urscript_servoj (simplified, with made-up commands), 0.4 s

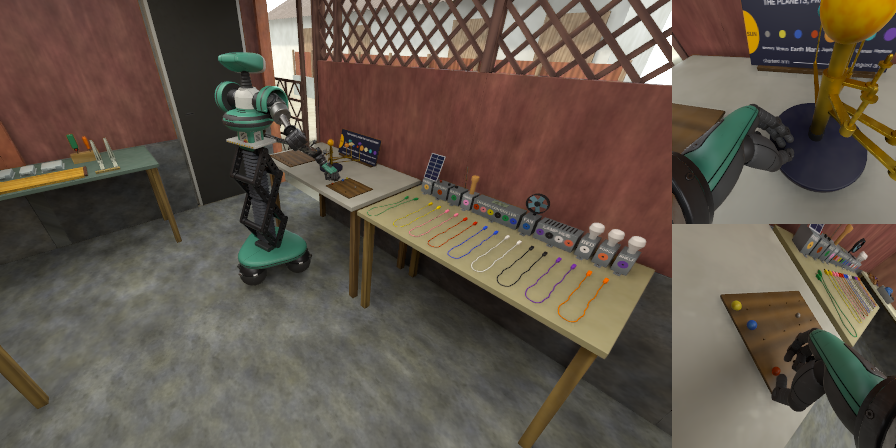R joints -41 55 -2 115 3 -73 111, 234 -456 832, 0 1 -100, 30 -96 -1, 12, tips 17 28 107, 18 66 108, 6 43 74, -10 40 66, -22 39 59. L joints 28 -8 -66 58 -18 -45 106, 454 -199 840, 14 -52 -84, -97 -26 0, 6, tips 15 -36 124, 24 -57 125, 6 -58 125, -10 -41 66, -22 -39 60. Torso joints 413. Base. Camera -1255 -1616 1659, 68 51 -53, 60 -80 -1
right: servoj([-0.7131, 0.9544, -0.0351, 1.9998, 0.0541, -1.2725, 1.9303])
right: rq_move(224)
right: set_thumb([0.017, 0.028, 0.107])
right: set_index([0.018, 0.066, 0.108])
right: set_middle([0.006, 0.043, 0.074])
right: set_ring([-0.010, 0.040, 0.066])
right: set_little([-0.022, 0.039, 0.059])
left: servoj([0.4908, -0.1445, -1.1524, 1.0096, -0.3127, -0.7925, 1.8486])
left: rq_move(239)
left: set_thumb([0.015, -0.036, 0.124])
left: set_index([0.024, -0.057, 0.125])
left: set_middle([0.006, -0.058, 0.125])
left: set_ring([-0.010, -0.041, 0.066])
left: set_little([-0.022, -0.039, 0.060])
set_torso([0.413])
set_base([0.000, 0.000, 0.0000])

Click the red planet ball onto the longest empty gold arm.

right: servoj([-0.6399, 0.9228, -0.1186, 1.9131, 0.0146, -1.2305, 1.9427])
right: rq_move(223)
right: set_thumb([0.017, 0.027, 0.106])
right: set_ring([-0.010, 0.040, 0.065])
right: set_little([-0.021, 0.038, 0.059])
left: servoj([0.4913, -0.1528, -1.1523, 0.9741, -0.3076, -0.7793, 1.8522])
left: rq_move(224)
left: set_thumb([0.015, -0.036, 0.125])
left: set_index([0.024, -0.057, 0.126])
left: set_middle([0.005, -0.068, 0.131])
left: set_little([-0.021, -0.039, 0.060])
set_torso([0.411])
set_base([0.000, 0.000, 0.0002])
